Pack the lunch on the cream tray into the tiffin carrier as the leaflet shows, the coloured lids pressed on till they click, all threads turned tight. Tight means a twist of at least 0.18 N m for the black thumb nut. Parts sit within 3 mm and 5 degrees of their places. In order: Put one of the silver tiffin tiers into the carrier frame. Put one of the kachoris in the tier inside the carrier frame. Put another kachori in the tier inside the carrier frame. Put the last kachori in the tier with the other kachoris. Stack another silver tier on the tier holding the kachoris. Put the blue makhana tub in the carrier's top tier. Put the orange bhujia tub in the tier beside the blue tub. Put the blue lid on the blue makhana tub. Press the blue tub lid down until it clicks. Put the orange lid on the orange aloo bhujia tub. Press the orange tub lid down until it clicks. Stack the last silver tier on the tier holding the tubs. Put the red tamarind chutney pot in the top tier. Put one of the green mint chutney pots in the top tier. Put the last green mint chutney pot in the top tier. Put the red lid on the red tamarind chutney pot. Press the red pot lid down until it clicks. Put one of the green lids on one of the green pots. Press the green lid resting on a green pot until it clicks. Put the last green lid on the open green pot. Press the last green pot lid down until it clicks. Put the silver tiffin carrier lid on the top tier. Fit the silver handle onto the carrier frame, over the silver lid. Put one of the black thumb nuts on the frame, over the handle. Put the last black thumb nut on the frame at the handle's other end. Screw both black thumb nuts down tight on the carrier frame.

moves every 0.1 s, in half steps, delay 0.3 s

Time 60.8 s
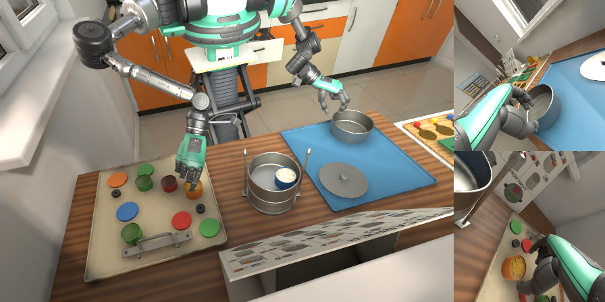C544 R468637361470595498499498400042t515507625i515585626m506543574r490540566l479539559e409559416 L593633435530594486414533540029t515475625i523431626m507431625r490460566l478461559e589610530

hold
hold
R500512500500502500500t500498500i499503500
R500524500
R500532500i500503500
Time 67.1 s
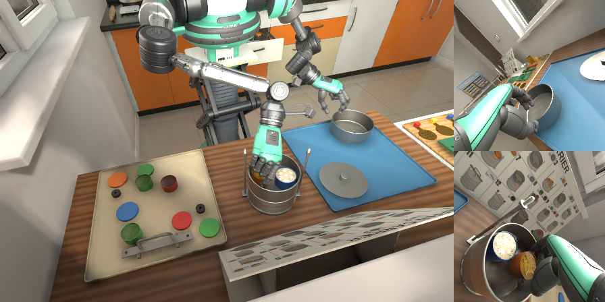C544 R519630358471596498502498400036t515511624i515580625m506544568r491541561l478540555e453561409 L593633435530594486414533540029t515475625i523431626m507431625r490460566l478461559e589611530

hold
R500500500
Rt499503500i501496500
Rt500501500i500499500
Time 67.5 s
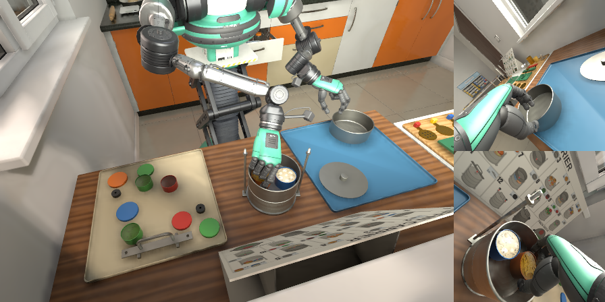C544 R518632358471596498502498400036t515511624i515580625m506544568r491541561l478540555e454560409 L593633435530594486414533540029t515475625i523431626m507431625r490460566l478461559e589610530

Rt500499500i500501500
Ri500501500
Rt500498500i500502500
Rt500497500i500503500
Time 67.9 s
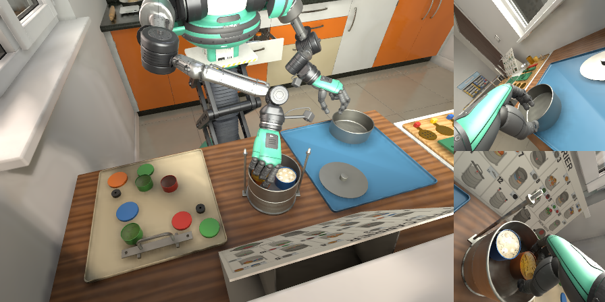C544 R518632358471596498502498400037t514510624i515581625m506544568r491541561l478540555e454561409 L593633435530594486414533540029t515475625i523431626m507431625r490460566l478461559e589610530

Rt500497500i500503500
Rt500499500i500503500m500500502r500500502l500500501
Ri500502500m500500504l500499502
Rm500500505r500499503l501499503
R500496500i500501500r500500502
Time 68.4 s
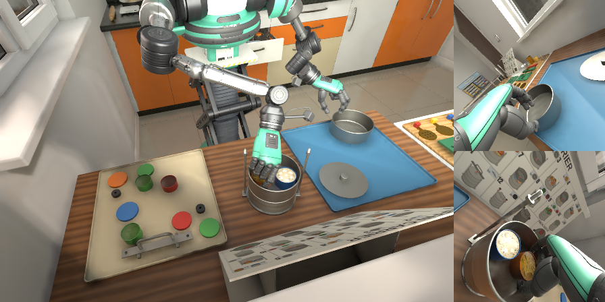C544 R519632358471596497502498400042t514507624i515584625m506543569r491541561l478540555e454561409 L593633435530594486414533540029t515475625i523431626m507431625r490460566l478461559e589610530

R498478501m500500502r500500502
R498456501r499500502l500500501
R498428501l500500501
R491408502500500497500e475456495
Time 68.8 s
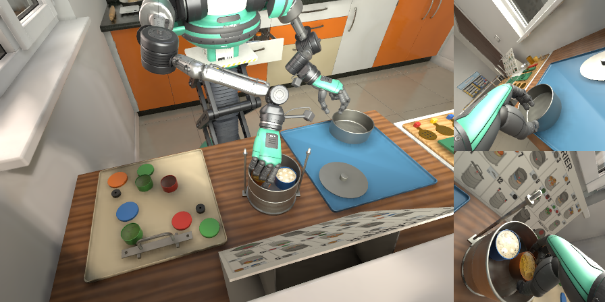C544 R518630358471596498502498400042t514508624i515586625m506543574r491540565l479539558e453560409 L593633435530594486414533540029t515475625i523431626m507431625r490460566l478461559e589610530

R473398499501502492500e449450495
R452402495500502487500e426456498
R424424492500502484500e403468504
R403448489499502483500e385480514
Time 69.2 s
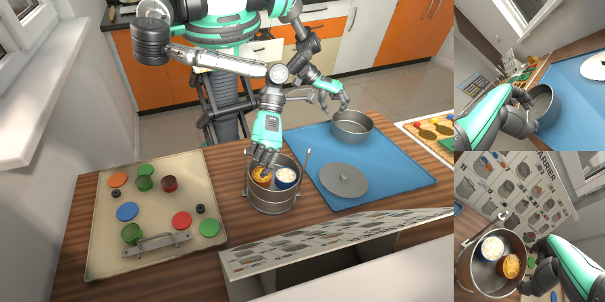C544 R516612358474596497502498400042t514508624i515586625m506543574r490540566l479539559e447552407 L593633435530594486414533540029t515475625i523431626m507431625r490460566l478461559e589610530

R391478486500504482500e380498523
R388500486500504482500e383506534
R388518486500502484500
R389526487500502484500
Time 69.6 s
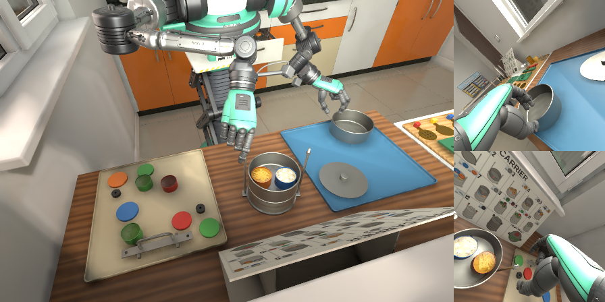C544 R498601356486599497500497400042t514508624i515586625m506543574r490540566l479539559e424547410 L593633435530594486414533540029t515475625i523431626m507431625r490460566l478461559e589610530

R390536489500502484500
R392538488500502484500
R395544488500502484500
R397548488499502486500
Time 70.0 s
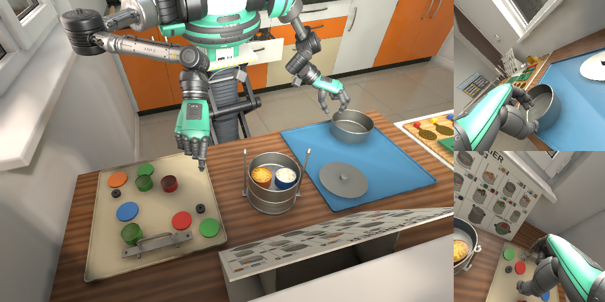C544 R475606353498600497498497400042t514508624i515586625m506543574r490540566l479539559e401551420 L593633435530594486414533540029t515475625i523431626m507431625r490460566l478461559e589610530

R399552487499502486500
R399552487499502486500
R400554488499504486500
R402558490499504486500
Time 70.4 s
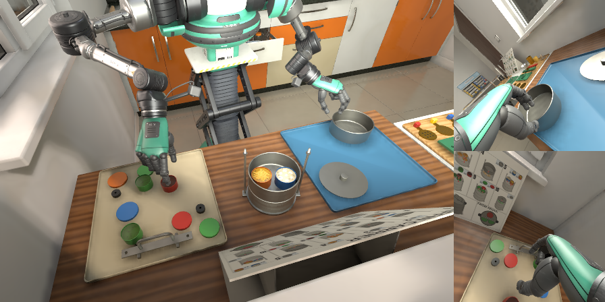C544 R453616350509600496496497400042t514508624i515586625m506543574r490540566l479539559e387554433 L593633435530594486414533540029t515475625i523431626m507431625r490460566l478461559e589610530

R404558490499502486500
R410556491499502486500
R423550491499502486500
R437542492498502488500
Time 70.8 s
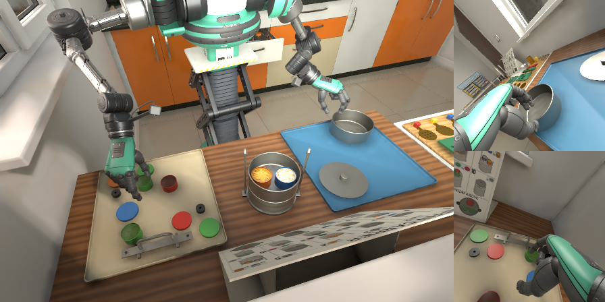C544 R433628347519598495494497400042t514508624i515586625m506543574r490540566l479539559e380555442 L593633435530594486414533540029t515475625i523431626m507431625r490460566l478461559e589610530

R454530494499502493500
R469522497499502496500
R486510499
hold
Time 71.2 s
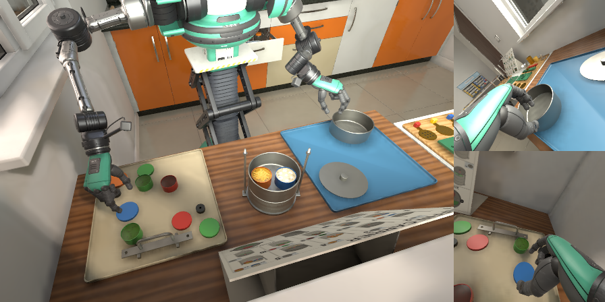C544 R419637346527596495492497400042t514508624i515586625m506543574r490540566l479539559e379556444 L593633435530594486414533540029t515475625i523431626m507431625r490460566l478461559e589610530

hold
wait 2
R502516499t500495500i500505500
R502532499502500499500i500506500
R503544500t501495500
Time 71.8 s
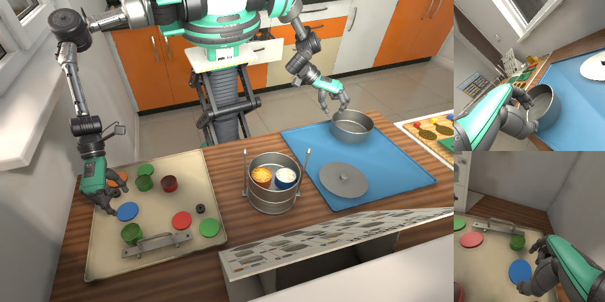C544 R417638345528596494492496400042t514508624i515586625m506543574r490540566l479539559e379557444 L593633435530594486414533540029t515475625i523431626m507431625r490460566l478461559e589610530

R502544499502500499500i500502500e514508479
R502538499e514506479
R500526497
R501516502
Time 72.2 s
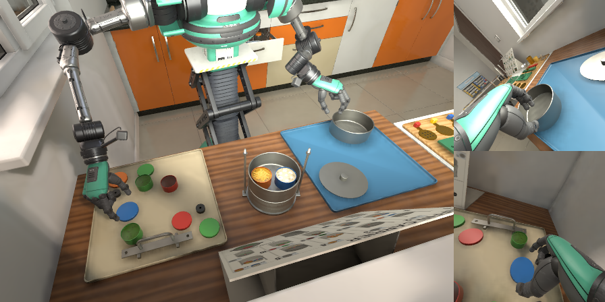C544 R418646345529596495492497400049t515503624i515591625m506543574r490540566l479539559e381559440 L593633435530594486414533540029t515475625i523431626m507431625r490460566l478461559e589610530

hold
hold
hold
R499502498t499504500i500497500
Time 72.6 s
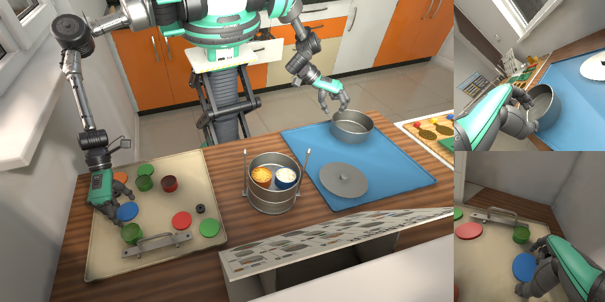C544 R418650345529596495492497400050t515502624i515592625m506543574r490540566l479539559e383559439 L593633435530594486414533540029t515475625i523431626m507431625r490460566l478461559e589610530

R499498498t500506500i500494500
hold
Rt500506500i500495500
Rt500505500i500495500
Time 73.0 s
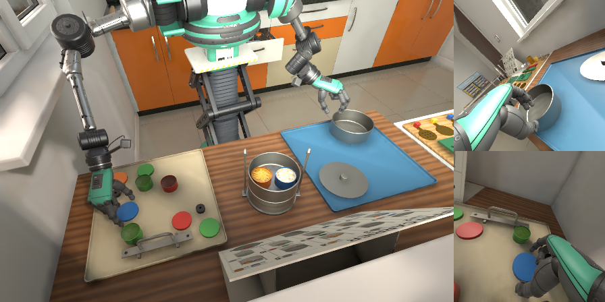C544 R418650345529596496492498400049t515503624i515590625m506543574r490540566l479539559e383559439 L593633435530594486414533540029t515475625i523431626m507431625r490460566l478461559e589611530

Rt500505500i500495500
Rt500501500i500498500
Rt500502500i500498500m500500499r500500499l500500499
Rr500501498
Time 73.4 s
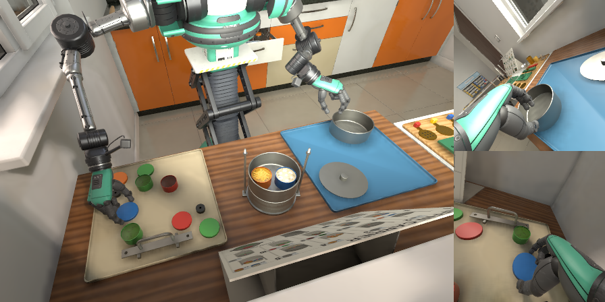C544 R418650345529596495492497400040t515509624i515584625m506543574r490540566l479539559e383559439 L593633435530594486414533540029t515475625i523431626m507431625r490460566l478461559e589611530

Rm500500498
Rl500500499
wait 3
R500498500
R500494500
R500480500
R503462497
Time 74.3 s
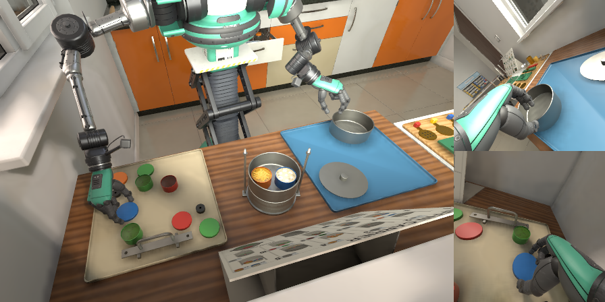C544 R418650345529596495492497400039t515509624i515584625m506543572r490541564l478539558e383559439 L593633435530594486414533540029t515475625i523431626m507431625r490460566l478461559e589611530

R516440495
R534426491
R553418483500498500500
R566422480
